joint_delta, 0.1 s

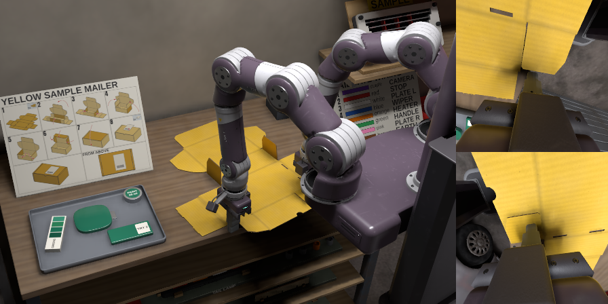R joints -30 40 56 77 1 8 -64, 341 -24 872, -1 0 -100, 100 5 -1, 0. L joints 15 53 31 106 -2 -10 -100, 325 261 872, -1 -1 -100, -100 -6 1, 0. Torso joints 865. Base. Camera -667 990 2050, 65 -46 -60, -56 -83 3

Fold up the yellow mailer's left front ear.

R498513498490494499508500 L489517504486507492504500 B500500500
